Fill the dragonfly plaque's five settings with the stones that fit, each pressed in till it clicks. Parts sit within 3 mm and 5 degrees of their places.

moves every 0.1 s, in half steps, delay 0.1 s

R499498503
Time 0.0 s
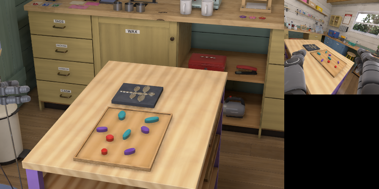C527 R399668591591508542542478412152t500408677i515590678m485590678e247734585

B503504500
B510515500
B518528500
B524537500
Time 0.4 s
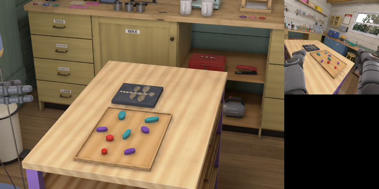C527 R403668593591507542542478412152t500408677i515590678m485590678e251734586

B527540500
B525537500
B518528500
B509515500
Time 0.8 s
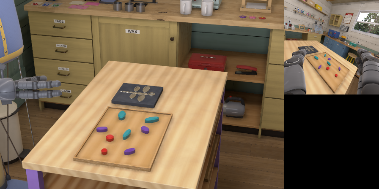C527 R423668602590508542543478412152t500408677i515590678m485590678e268734594

hold
hold
hold
hold
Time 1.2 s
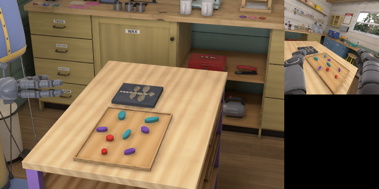C527 R423667602591507542542478412152t500408677i515590678m485590678e271734597

hold
hold
hold
R501498502497500502500t500501500i500499500m500499500
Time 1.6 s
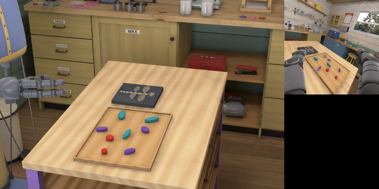C527 R424668602590508542542478412152t500408677i515590678m485590678e272734596

R506502501492500503500t500510500i500490500m500490500
R510506500487498506500t500512500i500488500m500488500
R513508501484498509500t500511499i500489499m500489499
R519510499478498510500t500508499i500490499m500490499
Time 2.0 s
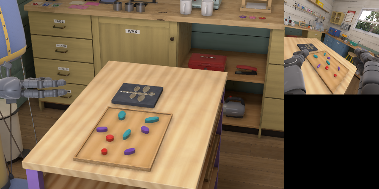C527 R426669602590514542544473414138t500419677i515579679m485579679e273731592

R522512500475496513500t500507500i500489500m500489500
R522514500473496514500t500506500i500488500m500488500
R520514498473494514500t500506500i500488500m500488500e511438422
R522512500475494513500t500507500i500488500m500488500e503422413
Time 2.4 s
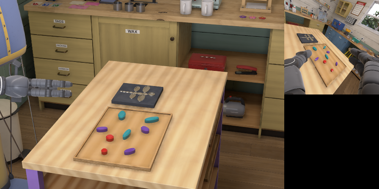C527 R430673601587529540549462422116t500428677i515566678m485566678e278723579

R520512498476494514500t500508500i500488500m500488500e512424419
R520512501476492514500t500508500i500488500m500488500e520424423
R522512500473492514500t500509500i500488500m500488500e520416423
R522514500474492515500t500509500i500488500m500488500e524412425
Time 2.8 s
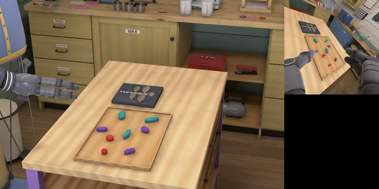C527 R435677600581545538557454432092t500437677i515551678m485551678e282707562

R522514500476490514500t500510500i500488500m500488500e528414432
R522514500477488513500t500510500i500488500m500488500e534418440
R520514498476488514500t500510500i500488500m500488500e542422449
R520512498477488516500t500512500i500488500m500488500e551426455
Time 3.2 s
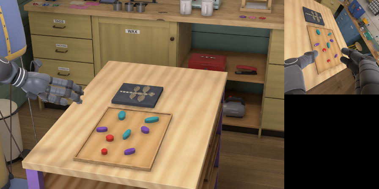C527 R440681598573560534567449446066t500449677i515537678m485537678e289689547

R522512500477488516500t500512500i500488500m500488500e555430460
R522514500479488515500t500512500i500494500m500494500e558434467
R522514500479488515500t500512500i500495500m500495500e558436472
R522514500480486516500t500512500i500496500m500496500e561436475
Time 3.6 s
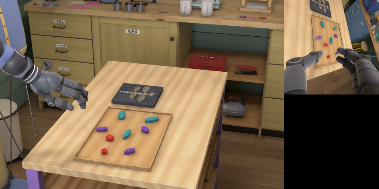C527 R444685597562573529577449461040t500463677i515526678m485526678e302674538

R522514500480486516500i500499500m500499500e564438480
R522514500480486516500t500508498i500492498m500492498e565440484
R522514500480484516500t500503500i500499500m500499500e568442489
R522512500480484516500t500508498i500494499m500494499e566438491
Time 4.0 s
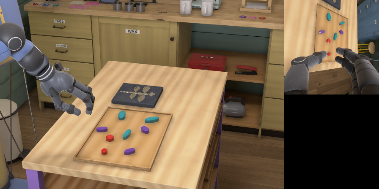C527 R449690596550583524586455477024t500474676i515521677m485521677e316660534

R522512500483484517500t500501501i500502501m500502501e562430491
R523514501483484517500t500505499i500497499m500497499e560420492
R522514500483484517500t500499501i500503501m500503501e563412496
R522514500483484517500e567414502
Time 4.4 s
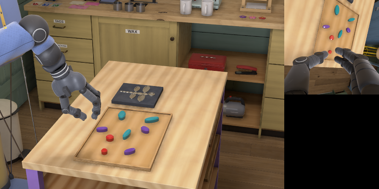C527 R454694595536591518593464494018t500479676i515519677m485519677e331645532

R523514498484484519500t500498501e565418506
R523516498484482519500e570418513
R522516500485482517500e567420517
R522518500486482519500e572428523
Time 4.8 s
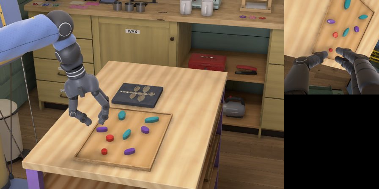C527 R459698594522597510597477510022t500477677i515522678m485522678e346626533

R522524500486482519500e574438529
R522530500488484518500
R517536500490486517500e562458530
R513538501492488513500e551452528
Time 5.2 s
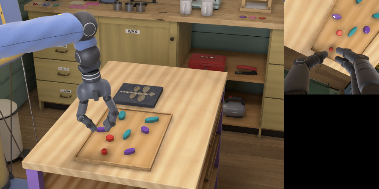C527 R463704593507600504597492524022t500477677i515522678m485522678e362613539

R510526500494490509500e541462525
R504522502496494505500e526480516
R504514502497498502500e518484512
R501510502e510486508
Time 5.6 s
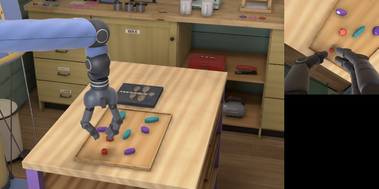C527 R465711592500600501595500530022t500477677i515522678m485522678e371604544

R501504504500500500500e506484505
hold
R499498503
hold
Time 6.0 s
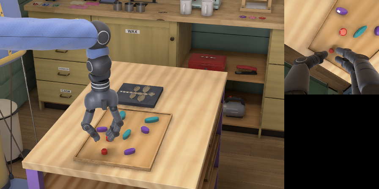C527 R465712592500600500595500530022t500477677i515522678m485522678e372601546

hold
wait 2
R498496504
R499494506
R499494506
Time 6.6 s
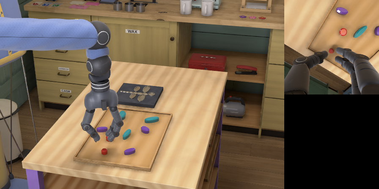C527 R465712592500600500595500530022t500477677i515522678m485522678e372601546

hold
hold
R499514496e501490502
R500530490e506486505
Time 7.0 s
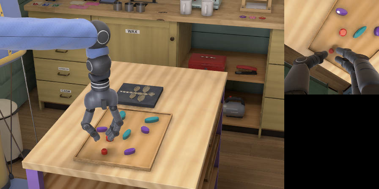C527 R465712592500600500595500530022t500477677i515522678m485522678e372601546

R500536490e511484509
R499534496e511486509
R498530501e509500506
R497524502e507514503
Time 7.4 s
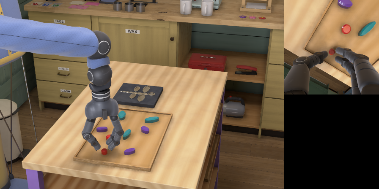C527 R465721590500600500596500530022t500477677i515522678m485522678e374596547

R498518501e502514499
R499512503
R499506503
R499502503
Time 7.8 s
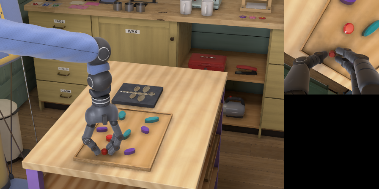C527 R465725590500600500595500530022t500477677i515522678m485522678e375598548

Rt500504500i500495500m500495500
Rt500505500
Ri500494500m500494500
Rt500505500i500494500m500494500
Rt500505500i500494500m500495500
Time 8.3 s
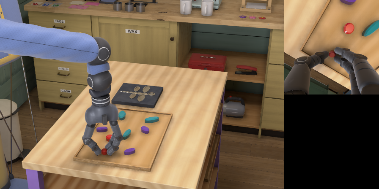C527 R465725590500600500595500530015t500480677i515517678m485517678e375598548

Rt500501500i500500499m500494500
Rt500503499i500497499m500498499
Rt500506497i500495498m500497498
Rt500510496i500492497m500496497
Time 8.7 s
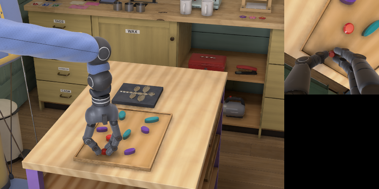C527 R465724590500600500595500530012t500480677i515516679m485514679e375598548

Rm500495498
hold
hold
R499482503
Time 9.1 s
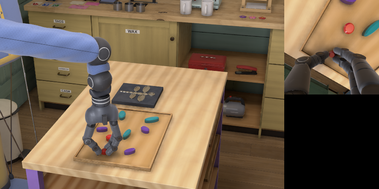C527 R465725590500600500595500530010t500481676i515515678m485513678e375598548

R501462504
R503454515500496500500
R508456529500492500500
R517462549500488500500
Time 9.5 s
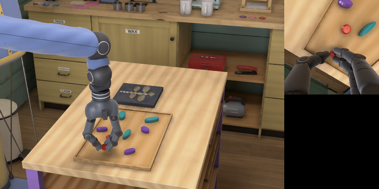C527 R465719591500600500595500531010t500482676i515515678m485514678e375595548

R524468563500484500500e540484530
R531476580500478500500e553482541
R535482593500476500500e559488547
R536490597500476500500e566498554
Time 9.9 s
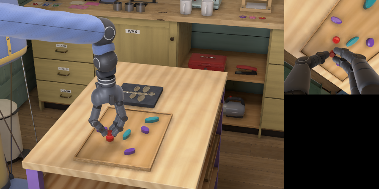C527 R471712604500600500591500542010t500482676i515515678m485514678e382590554

R536494597500474500500e565502555
R536498597500474500500e564504558
R536498597502474499500e561502560
R537496596502474499500
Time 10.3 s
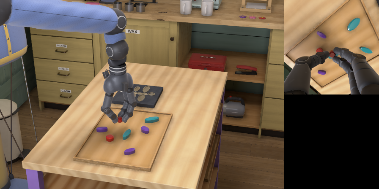C527 R479711625499600500581500559010t500482676i515515678m485514678e397589567

R536496594499476498500
R536498597499476498500
R536498597502474499500e555500572
R534498595502474499500
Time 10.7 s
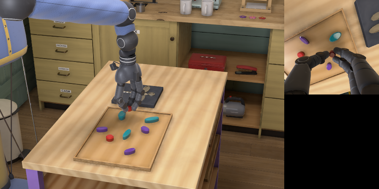C527 R488711645500600500568500573010t500482676i515515678m485514678e410589581

R537498596500474500500
R536498597500476500500
R536498597501476497500e547504582
R537498596501474497500e543500582
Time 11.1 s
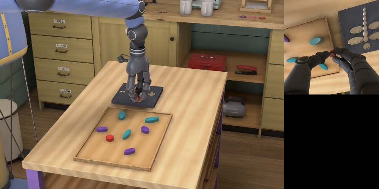C527 R496711666499600500553500585010t500482676i515515678m485514678e421589598

R535498593501474497500e540502586
R532500588500478500500e535508583
R527502578500480500500e530510574
R522510560501484497500e524510563
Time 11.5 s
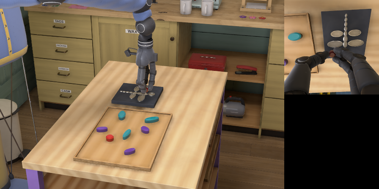C527 R504711686499600500536500593010t500482676i515515678m485514678e429589617

R516518545501488497500e517514546
R509516528502492499500e513520530
R503512515
R500508507
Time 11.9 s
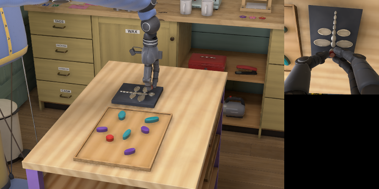C527 R508715696499600500526500596010t500482676i515515678m485514678e433591628

R498506504
hold
hold
hold
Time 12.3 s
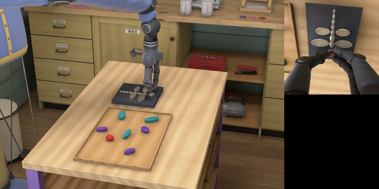C527 R509717697500600501526500597010t500482676i515515678m485514678e434592628

hold
R497498499
R496498498
hold
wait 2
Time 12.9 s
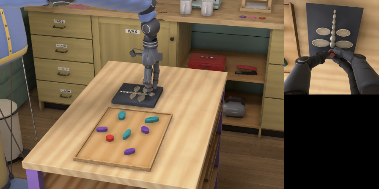C527 R508717697500600501526499597010t500482676i515515678m485514678e434592628

R502498499
R505498497
R505502497
R502506499
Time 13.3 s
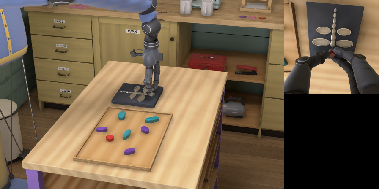C527 R509717696500600501526500597010t500482676i515515678m485514678e434592628

R498510501
R498514501
R498512501
R498508501
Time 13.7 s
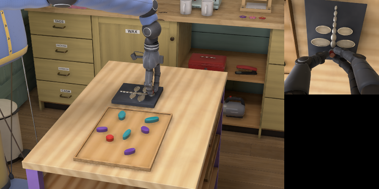C527 R509720696500600501526500597010t500482676i515515678m485514678e434594628

R498504501
R498502501t500506498i500495498
Rt500502499i500498499m500498499
Rt500499500i500501500m500501500
Rt500498500i500502500m500502500
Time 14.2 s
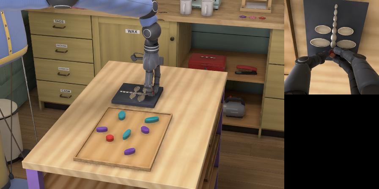C527 R509721696500600501526500597011t500481676i515515678m485514678e434595628

R498500501t500497500i500503500m500504500
Rt500497500i500503500
hold
Rt500501500m500504501
